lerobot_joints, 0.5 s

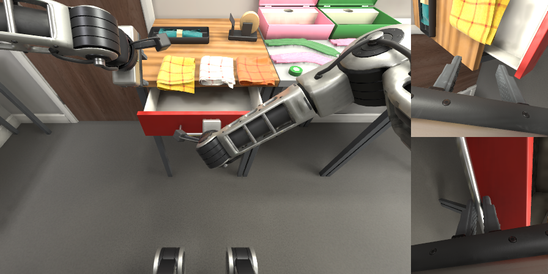R joints 87 7 -129 101 -154 71 35, 486 -14 712, 75 2 -66, 66 1 75, 12. L joints 113 41 -120 113 -127 60 -2, 548 165 903, 71 1 -71, -71 -1 -71, 56. Torso joints 305. Base. Head 0 52. Camera 115 0 1171, 62 0 -79, 0 -100 0
{"right_j1.pos": 87.2, "right_j2.pos": 6.8, "right_j3.pos": -129.3, "right_j4.pos": 100.7, "right_j5.pos": -153.9, "right_j6.pos": 70.8, "right_j7.pos": 34.8, "right_grip.pos": 11, "left_j1.pos": 113.1, "left_j2.pos": 41.0, "left_j3.pos": -119.7, "left_j4.pos": 113.1, "left_j5.pos": -127.3, "left_j6.pos": 60.0, "left_j7.pos": -2.1, "left_grip.pos": 51, "t1.pos": 305.3, "forward.pos": 0.0, "left.pos": 0.0, "turn_left.pos": 0.0, "pan.pos": 0.0, "tilt.pos": 52.0}

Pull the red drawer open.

{"right_j1.pos": 86.2, "right_j2.pos": 6.8, "right_j3.pos": -129.4, "right_j4.pos": 107.2, "right_j5.pos": -155.3, "right_j6.pos": 77.0, "right_j7.pos": 38.0, "right_grip.pos": 5, "left_j1.pos": 113.1, "left_j2.pos": 40.9, "left_j3.pos": -119.7, "left_j4.pos": 113.1, "left_j5.pos": -127.4, "left_j6.pos": 60.0, "left_j7.pos": -2.0, "left_grip.pos": 51, "t1.pos": 305.4, "forward.pos": 0.2, "left.pos": 0.0, "turn_left.pos": 0.0, "pan.pos": 0.0, "tilt.pos": 52.0}
